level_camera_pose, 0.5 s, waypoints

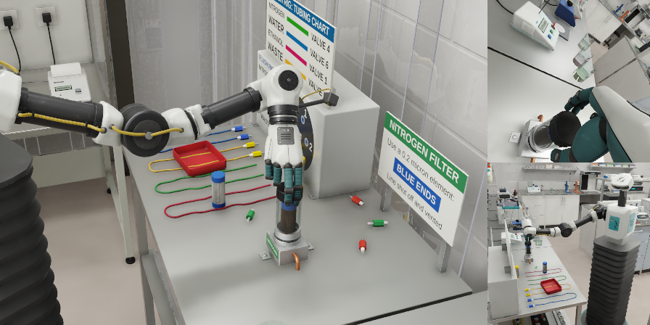R 101 698 1076, 0 100 0, 2 0 -100, 65, tips 15 7 125, 24 86 126, 6 87 126, -10 40 66, -22 39 59. Base. Camera 865, 0 51 86, 100 0 0
R525675519500600500502500400065t500500500i500500500m500500500r500500500l500500500 B500500500

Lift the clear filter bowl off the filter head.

R525674519500600500503500400042t500511500i500490500m500487500
